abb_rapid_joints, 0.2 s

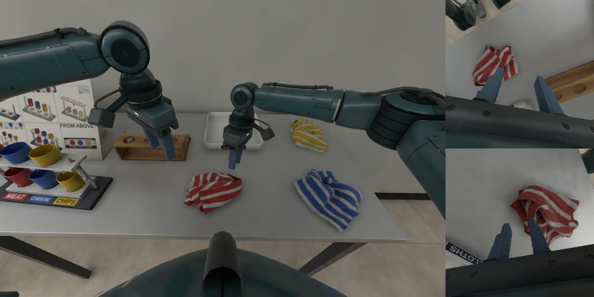R joints 90 18 -97 79 105 -84 -2, 472 -39 82, -21 10 -97, -85 47 23, 29. L joints 103 42 -88 112 104 -96 32, 401 143 209, 0 0 -100, 64 77 0, 52. Torso joints 394. Base. Head 0 43. Camera 112 0 478, 73 0 -68, 0 -100 0
T_ROB_R: MoveAbsJ [90.5,18.4,-97.1,79.0,105.0,-84.4,-2.2], vmax, fine, tool0;
T_ROB_R: g_MoveTo 29.0;
T_ROB_L: MoveAbsJ [103.5,41.6,-87.6,112.3,103.5,-96.4,31.8], vmax, fine, tool0;
T_ROB_L: g_MoveTo 51.8;
Set_torso [394.5];
Set_base [0.0,0.0,0.0];
Set_head [-0.1,43.0];

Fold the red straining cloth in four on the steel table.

T_ROB_R: MoveAbsJ [87.8,16.2,-95.7,70.2,110.0,-88.3,-11.6], vmax, fine, tool0;
T_ROB_R: g_MoveTo 26.0;
